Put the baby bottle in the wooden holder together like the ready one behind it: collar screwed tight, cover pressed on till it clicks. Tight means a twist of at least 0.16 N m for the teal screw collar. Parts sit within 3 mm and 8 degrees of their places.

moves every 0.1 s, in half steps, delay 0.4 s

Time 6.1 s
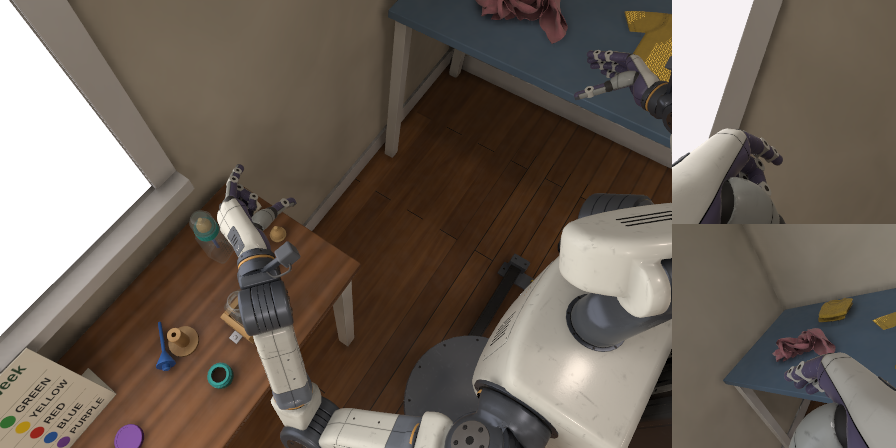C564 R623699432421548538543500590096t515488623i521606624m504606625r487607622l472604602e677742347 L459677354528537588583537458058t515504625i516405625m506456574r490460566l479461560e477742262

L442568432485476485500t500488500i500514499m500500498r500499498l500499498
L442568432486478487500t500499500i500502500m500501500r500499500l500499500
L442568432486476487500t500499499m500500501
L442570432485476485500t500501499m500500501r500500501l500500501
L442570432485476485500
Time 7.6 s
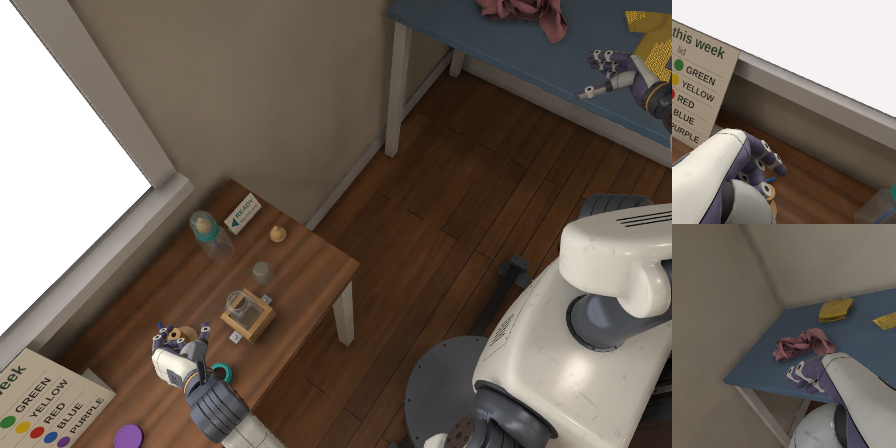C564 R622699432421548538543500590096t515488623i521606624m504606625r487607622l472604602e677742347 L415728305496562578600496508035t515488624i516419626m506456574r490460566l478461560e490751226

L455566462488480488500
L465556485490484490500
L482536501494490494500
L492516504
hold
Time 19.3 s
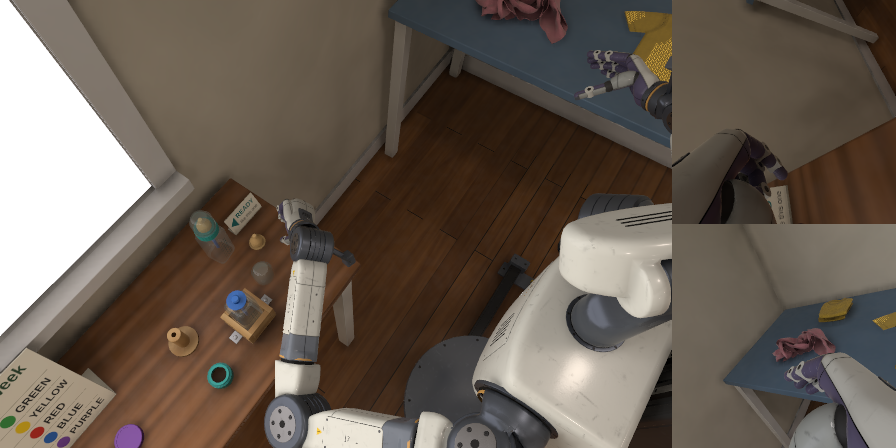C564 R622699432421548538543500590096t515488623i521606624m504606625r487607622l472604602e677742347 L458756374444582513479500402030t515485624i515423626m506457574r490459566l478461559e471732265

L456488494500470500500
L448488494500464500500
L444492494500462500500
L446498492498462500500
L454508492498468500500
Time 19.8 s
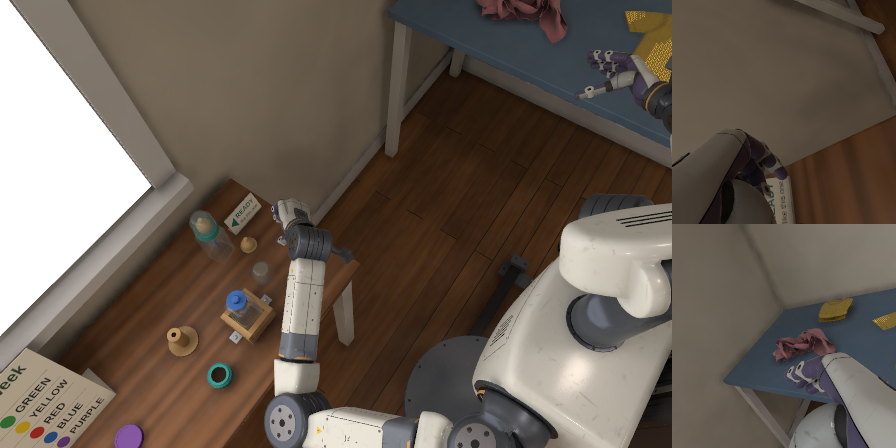C564 R622699432421548538543500590096t515488623i521606624m504606625r487607622l472604602e677742347 L455755373443582508486500401030t515485624i515423626m506457574r490459566l478461559e471732266

L466514495500476500500
L482512497500486500500
hold
L498502500
hold
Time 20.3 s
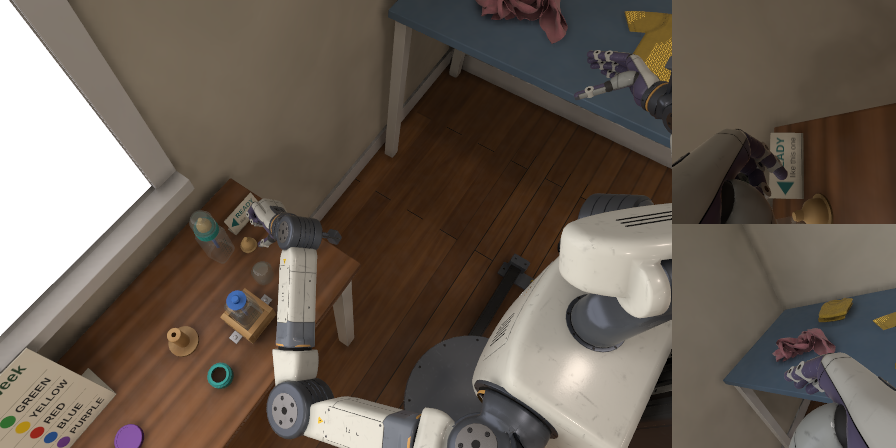C564 R622699432421548538543500590096t515488623i521606624m504606625r487607622l472604602e677742347 L442754371444582490516500401030t515485624i515423626m506457574r490459566l478461559e472731271

L500500500
L494508498
L482526497
L474538495500500502500t500498500i500502500
L474540495t500494499i500506499m500500498r500500498l501500498
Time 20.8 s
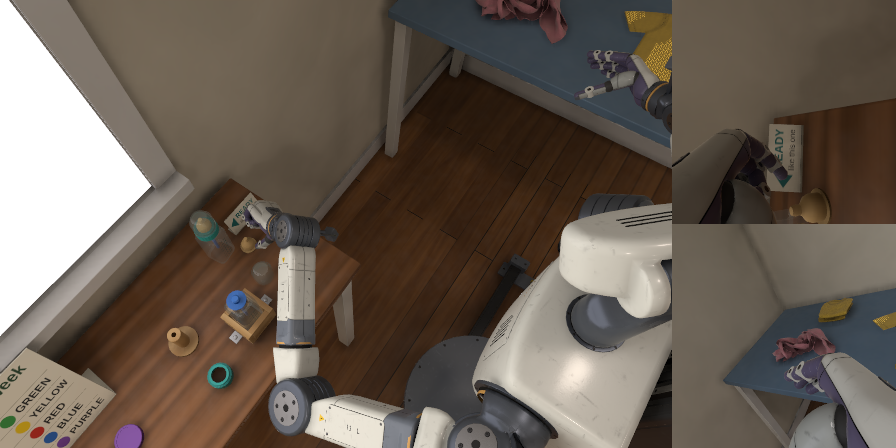C564 R622699432421548538543499590096t515488623i521606624m504606625r487607622l472604602e677742347 L440756371444582488521500402030t515485624i515423626m506457574r490459566l478461559e473732273

L478534495t500498500i500502500m500500501r500501500l501500500
L480530495t500494500i501506500m500500499r500500499l501500499
L486522496t500499500i500501500m500500501r500500501l500500501
L492514498t500495499i500505499m500500498r500499499l500500499
L498504500t499502500i499497500m500500501r500500501l500500501
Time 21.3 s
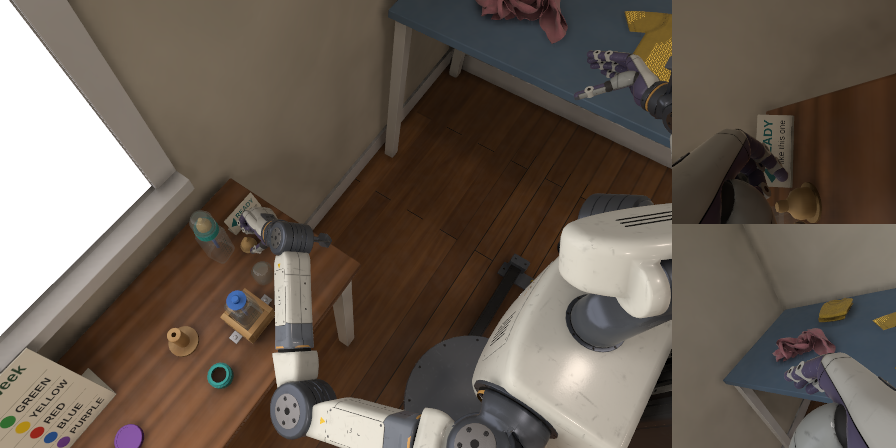C564 R622699432421548538543499590096t515488623i521606624m504606625r487607622l472604602e677742347 L436762370443582488521500402025t515481624i515426625m506457573r490460565l479461559e473733271

hold
Lt500498501i500503501
Li500504500
Lt500495500i500505500
Lt500495500i500506500
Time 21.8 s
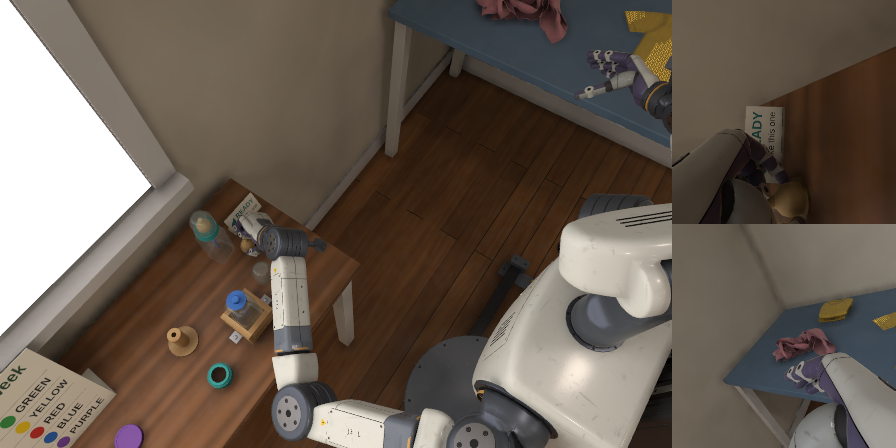C564 R622699432421548538543500590096t515488623i521606624m504606625r487607622l472604602e677742347 L433766369443582488521500402021t515479624i515428625m506457573r490460565l479461559e474735270

Lt500496500
Lt500499500i500502500
Lt500495499i501505498m500500499r500500499l500500499
Li501506498m500500497r500500497l500500497
Lt500492498i500508498
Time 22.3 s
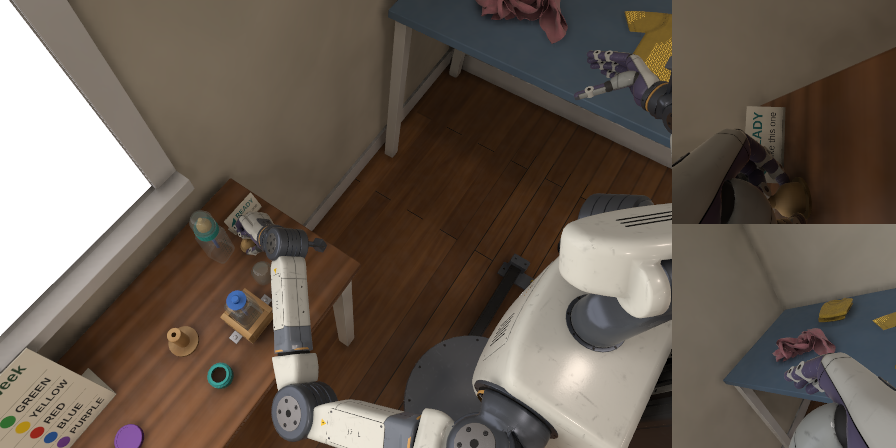C564 R622699432421548538543500590096t515488623i521606624m504606625r487607622l472604602e677742347 L433766369443582488521500402016t515475625i515432626m506457574r490460566l479461559e474735270

Li500507499m500500497r500500497
Lm500500497r500500497l501499498
Lt500494499m500500497l501499498
hold
L500496500m500499498r499499498l500499498
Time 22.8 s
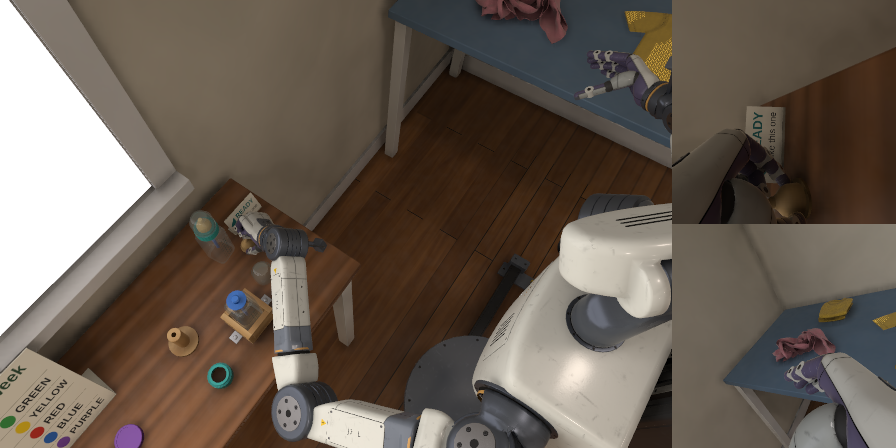C564 R622699432421548538543500590096t515488623i521606624m504606625r487607622l472604602e677742347 L433766369443582488521500402014t515474624i515433625m506457571r490460563l479461557e474735270

L500474496
L502448488500502500500
L505424466500508500500e473470463
L506414442500512500500
L507408426500514500500
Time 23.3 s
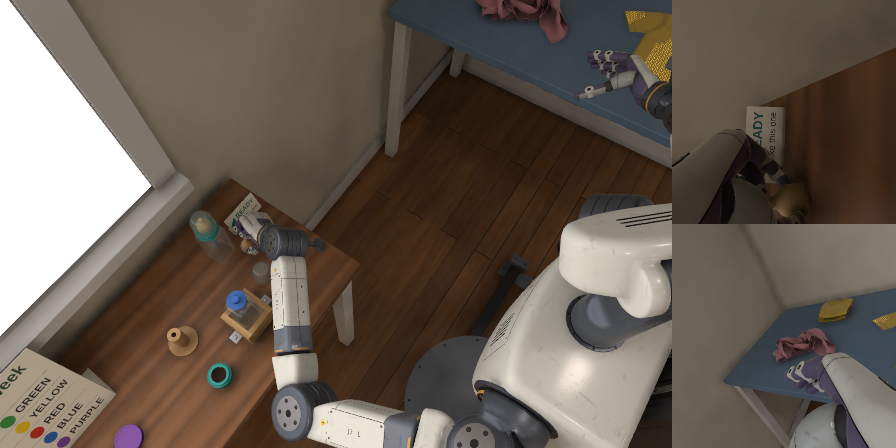C564 R622699432421548538543500590096t515488623i521606624m504606625r487607622l472604602e677742347 L433766369443582488521500402014t515474624i515434626m507456567r490459560l479459554e474734270

L509410420500514498500
L509408420500514498500
L507408420500514498500
L507408420500514500500
L509408420498514500500
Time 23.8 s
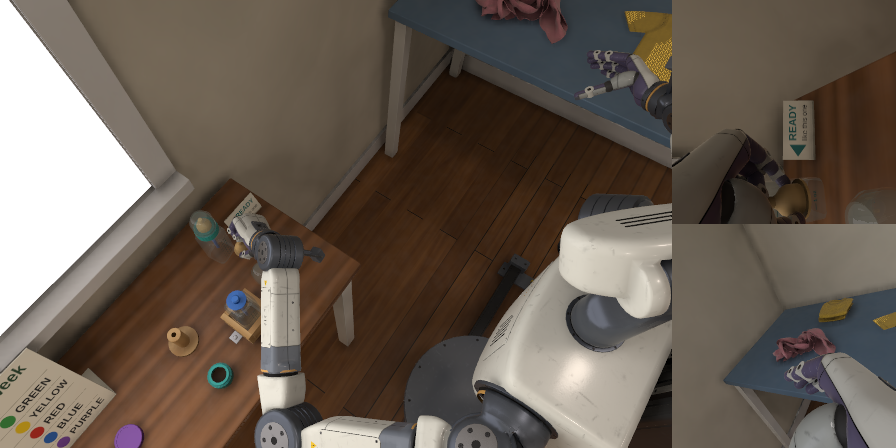C564 R622699432421548538543499590096t515488623i521606624m504606625r487607622l472604602e677742347 L435746358442581493513501401014t515474624i515434626m507456567r490459559l479459553e468728260

L509410418498516498500
L509418418500516498500
L507454422500518498500
L508496430500518500500
L504536454500514498500
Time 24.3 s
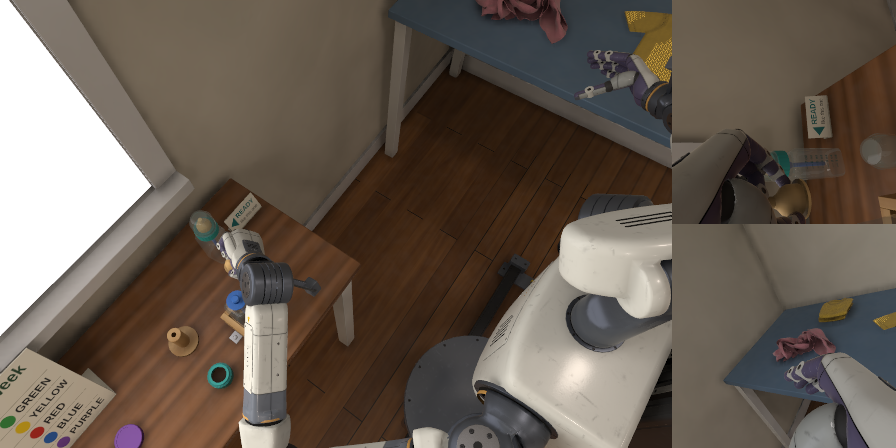C564 R622699432421548538543499590096t515488623i521606624m504606625r487607622l472604602e677742347 L437724338442581500500500400014t515474624i515434626m507456567r490459559l479459553e464719242

L501550480500508500500
L500540496
L500516500498502500500
hold
L500500500
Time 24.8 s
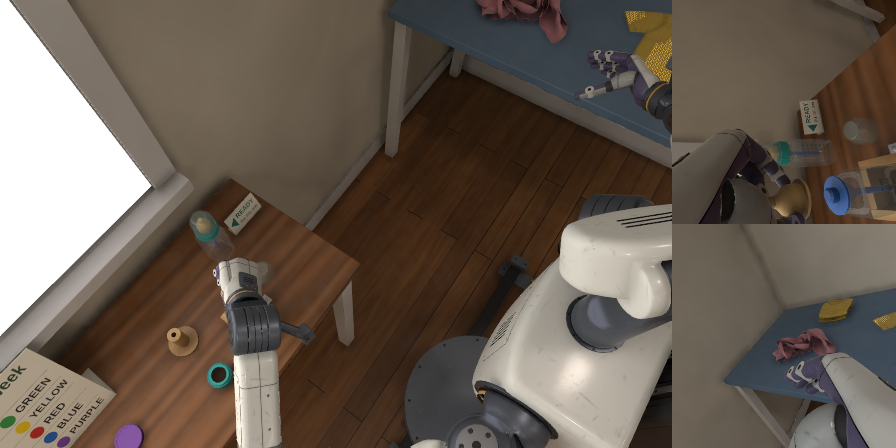C564 R623698432421548538543499590096t515488623i521606624m504606625r487607622l472604602e677742348 L438720323443582509487501401014t515474624i515434626m507456567r490459559l479459553e466713223

hold
hold
L498510502
L498522502502500498500
L498526502
L498522500
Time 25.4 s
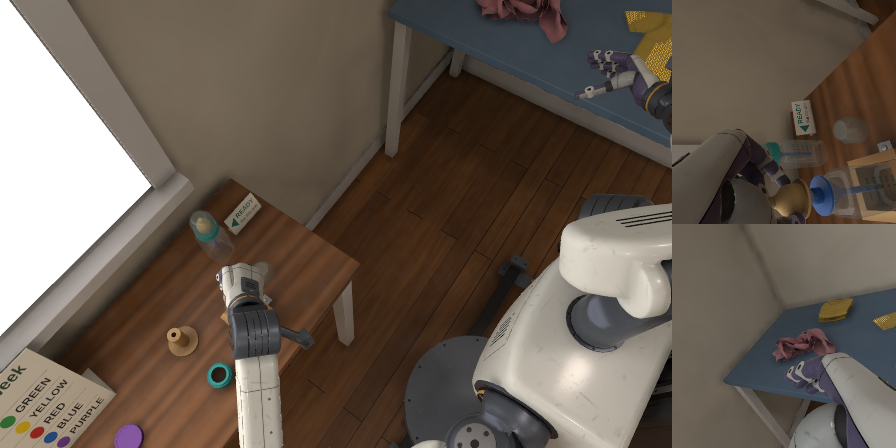C564 R622699432421548538543499590096t515488623i521606624m504606625r487607622l472604602e677742348 L438723323443582508485500401014t515474624i515434626m507456567r490459559l479459553e467715221

L500518500
L500516500
L500510500
hold
hold
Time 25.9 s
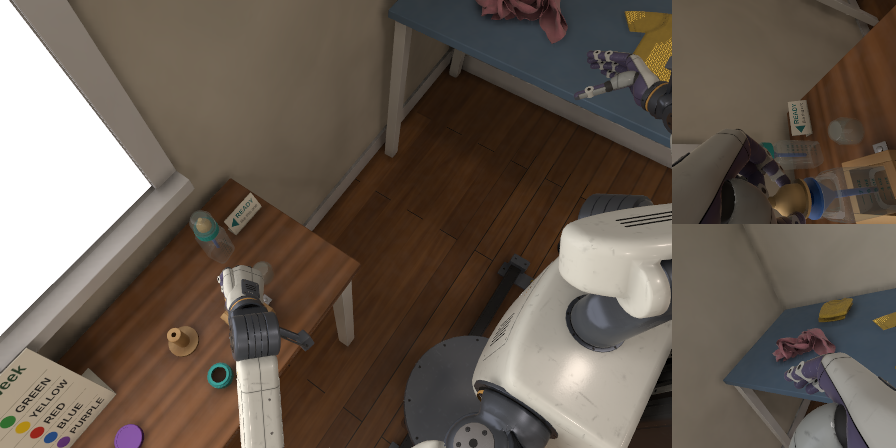C564 R622699432421548538543499590096t515488623i521606624m504606625r487607622l472604602e677742348 L438727323444582509485501401014t515474624i515434626m507456567r490459559l479459553e468716220

hold
Lt500497499i501503499
Lt500501500i500501500
Lt500502500i500498500
Lt500504500i500496500
Lt500505500i500493500m500500502r500500502l500501501
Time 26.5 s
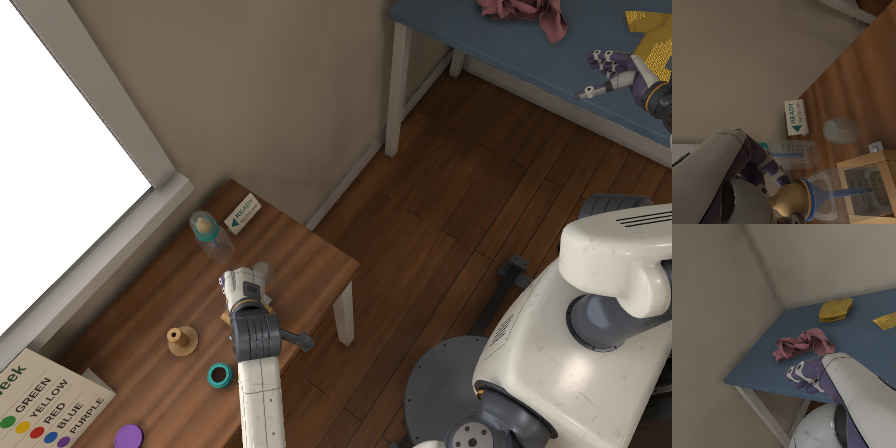C564 R622699432421548538543500590096t515488623i521606624m504606625r487607622l472604602e677742347 L438730323444582509485501401014t515474624i515434626m507456567r490459559l479459553e469717219

Lt500503500i500495500r500501503l500502503
Lt500501500i500498500m500500502r500502503
Lm500501505r500501503l501501503
L500486500t500505500i500495500l501501502
L500460500r500500502l500500502
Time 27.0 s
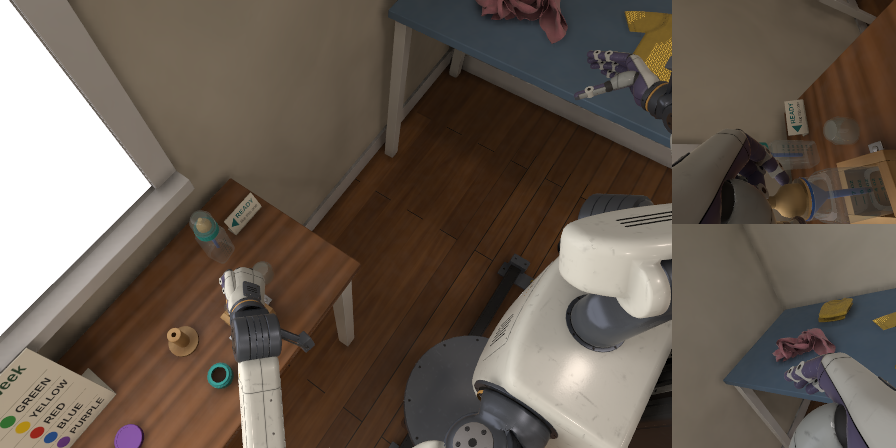C564 R622699432421548538543500590096t515488623i521606624m504606625r487607622l472604602e677742347 L438730323444582509485501401022t515479624i515428626m507456568r490459560l478459554e469717219

L500436500m500500502r500500502l500500502
L500424500
L500438500r500499501
L500466500r500499501
hold
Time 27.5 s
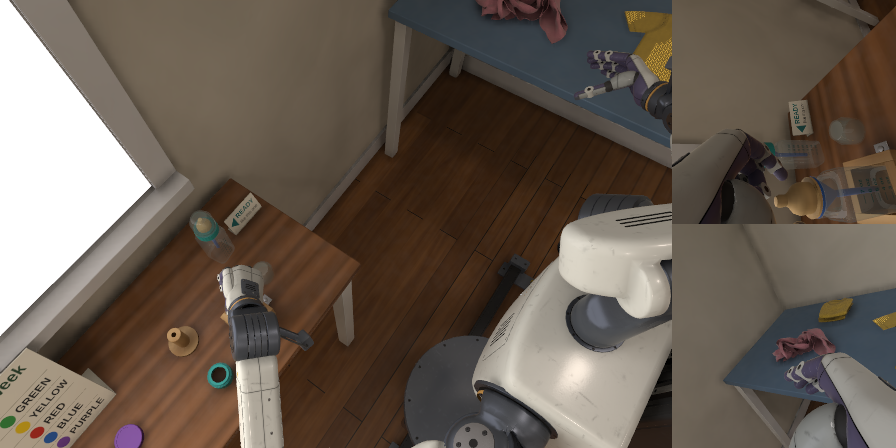C564 R622699432421548538543499590096t515488623i521606624m504606625r487607622l472604602e677742348 L438725323444582509485501401028t515483624i515423626m507457573r490461564l478461558e468716220

L500498500
hold
hold
Lt500503501i501496501m499500504
Lt500511501i503487501m498495522
Lt500521500i505481500m498472543
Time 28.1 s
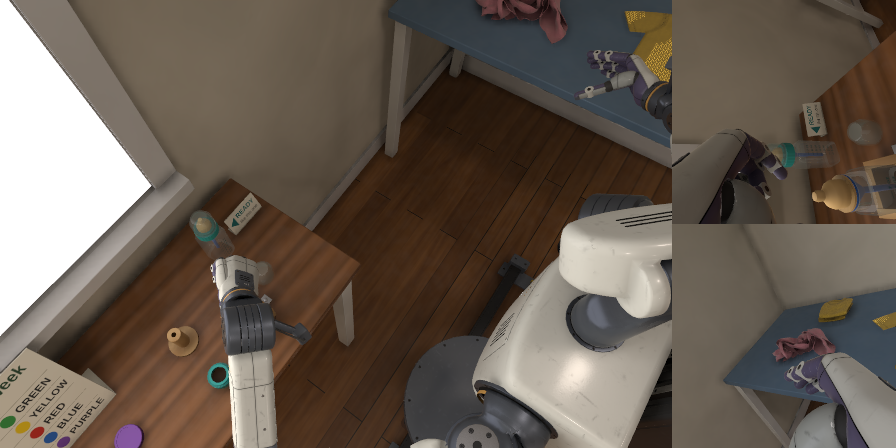C564 R622699432421548538543499590096t515488623i521606624m504606625r487607622l472604602e677742347 L438715323444582509485501401030t515484624i515422626m507457574r490460566l478461559e466712224

Lt501523498i505481499m501448544
Lt501517498i503486498m502448527
Li504492498m501463507
Lt500503499m500482500
hold
L500498500t500492501i501503500m500506500
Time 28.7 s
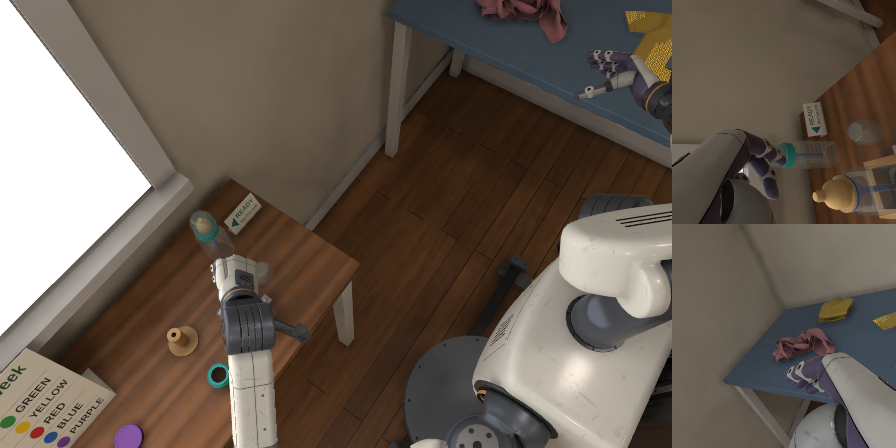C564 R622699432421548538543500590096t515488623i521606624m504606625r487607622l472604602e677742347 L438715323444582509485501401071t515503625i520403626m505432618r490460566l478461559e466712224

L498480498500496496500t500483501i500510500m500512500
L496462492502492492500t500484501m500512500
L485462475503484484500t500494500m500511500
L476482453503480478500t500497500m500505500e505480472
L466508433503476474500i500503500m500505500
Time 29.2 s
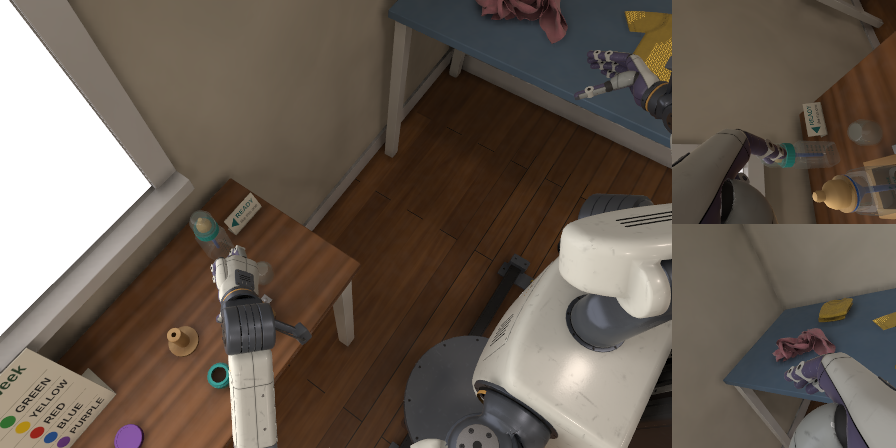C564 R622699432421548538543500590096t515488623i521606624m504606625r487607622l472604602e677742347 L438715323444582509485501401096t515510623i524399626m506395625r490460566l478461559e466712224

L461530421503476472500t500497500i501500500m500501500
L459544419503474470500t500493500i500502500m500502500r500500498l501500499
L461550421503474472500t500499500i500499500r500500499l501500500
L465558427503476472500t500501500i500503500r500500501
L468568435503476474500r500500501l500500501
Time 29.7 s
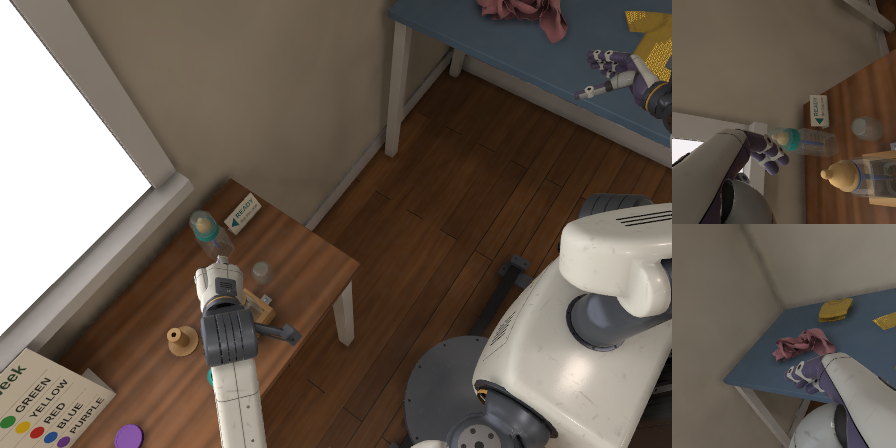C564 R623699432421548538543500590096t515488623i521606624m504606625r487607622l472604602e677742347 L434710315455589504499504400070t515495624i523409626m506411625r490460566l478461559e466708220

L474578451503478476500
L481584465501480480500
L487586480501484482500
L494588490501486484500
L498590496502488486500
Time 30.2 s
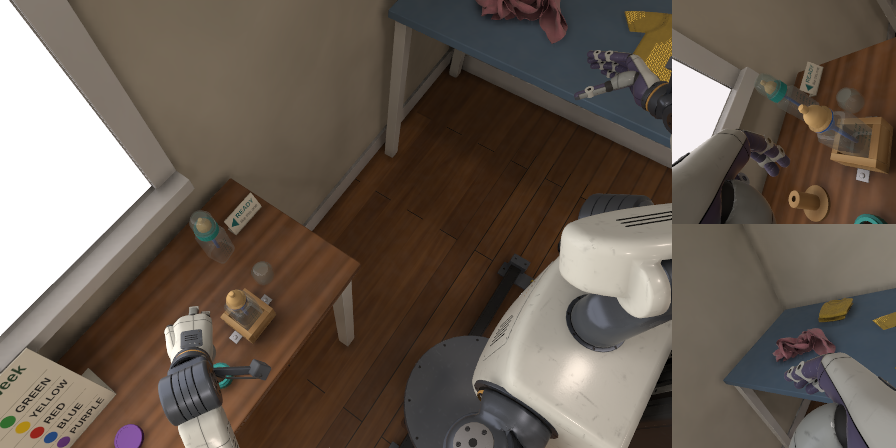C564 R623699432421548538543500590096t515488623i521606624m504606625r487607622l472604602e677742347 L426723296478598500521504402066t515493624i524411626m506412625r490460566l479461559e473707205

L498588498502488488500
L498576500502490490500
L498562500502492492500
L500538500
hold
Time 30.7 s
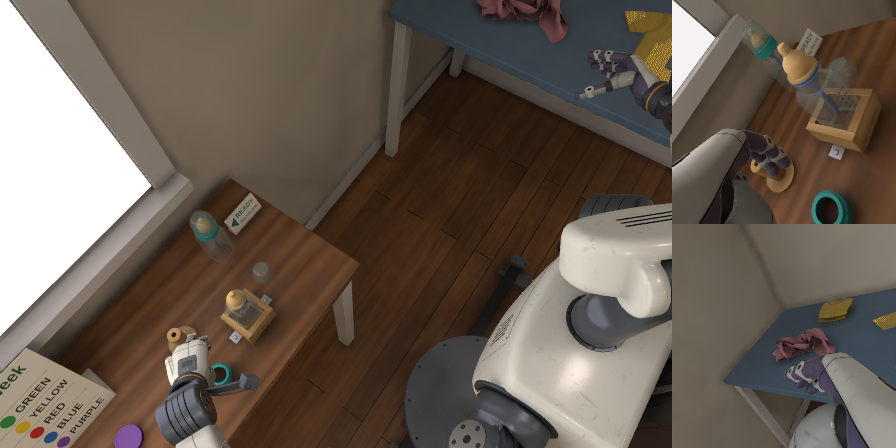C564 R623699432421548538543500590096t515488623i521606624m504606625r487607622l472604602e677742347 L423745291494600499535501406066t515493624i524412626m506412625r490460566l479461560e477711201

L500502500
hold
hold
L500514500500500498500
L500526500t500498500i500503500m500503500
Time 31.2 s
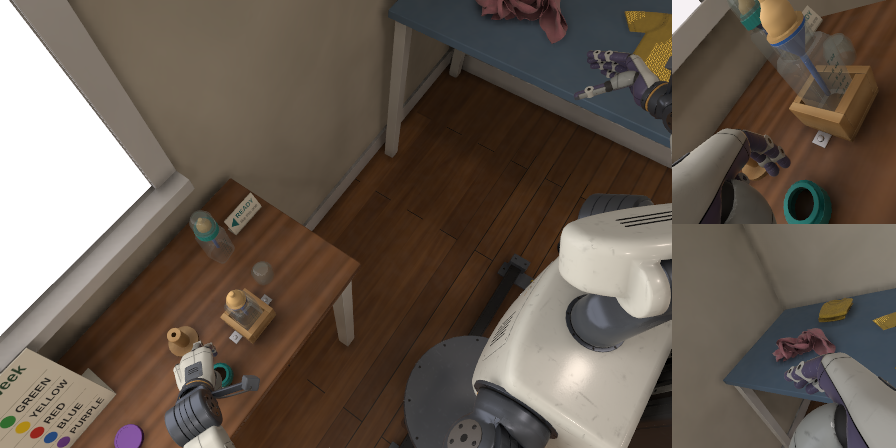C564 R622699432421548538543499590096t515488623i521606624m504606625r487607622l472604602e677742347 L423758291500600500540500409066t515493624i524412626m506412625r490460566l479461560e478715201

L500534500t500495500i500502500m500502500l500500499
L500530500t500498500i500502500m500502500l500499500
L500528500t500494500i500502500m500503500l500500499
L500524500t500501500i500501500m500501500l501500500
L500514500
L500506500
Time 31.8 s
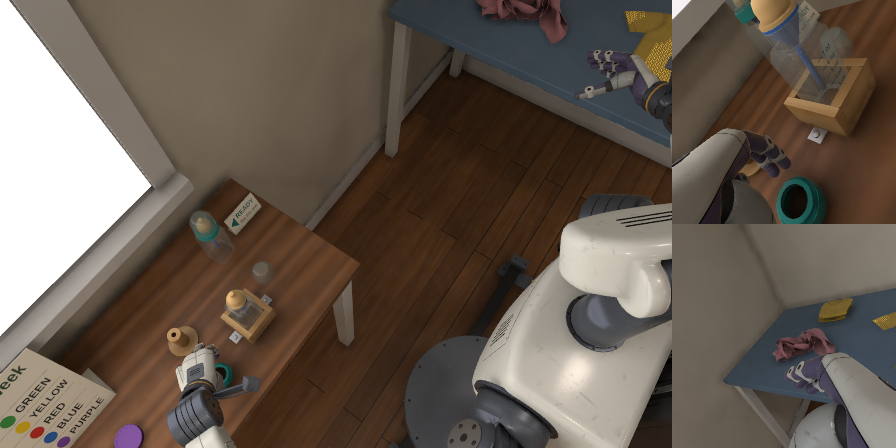C564 R622699432421548538543500590096t515488623i521606624m504606625r487607622l472604602e677742347 L423762291500600500540500409063t515492624i524414626m506414625r490460566l479461560e479716202

hold
Lt500495500i500504500m500505500
hold
Li500504500m500505500
Lt500496500i500505500m500505500
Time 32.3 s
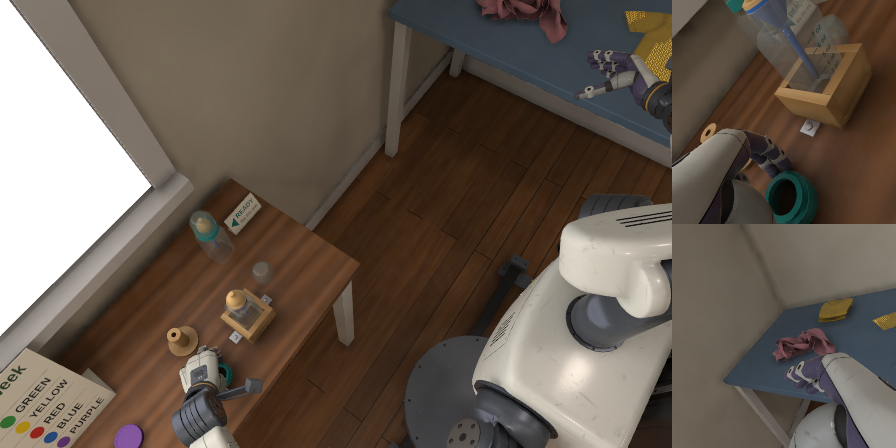C564 R622699432421548538543500590096t515488623i521606624m504606625r487607622l472604602e677742347 L423766291500600500540500409060t515491624i524415626m506416625r490460566l479461559e479718202

Lt500496500i500505500m500505500
Lt500501500i500505500m500501500
Li500506500
Lt500494499i500502499m500503499
Lt501485498i499504499m500507498r500500497l500500498
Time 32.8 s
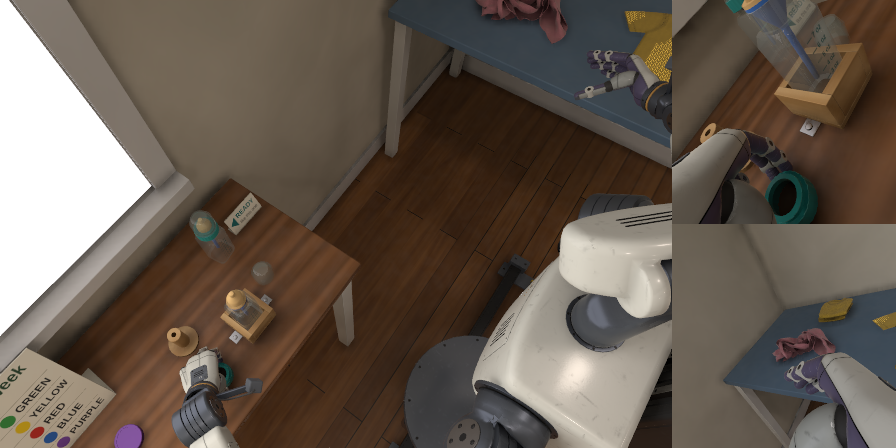C564 R622699432421548538543500590096t515488623i521606624m504606625r487607622l472604602e677742347 L423767291500600500540500409049t515486624i524421626m506422626r490460566l479461559e479718202

Lt501479497i499506499m500509498
Lt501482497i499508499r500500497l501500497
Lt501482498i499509499m500510498r500500497
Lr500500497l501500498
Lr500500497l500500498
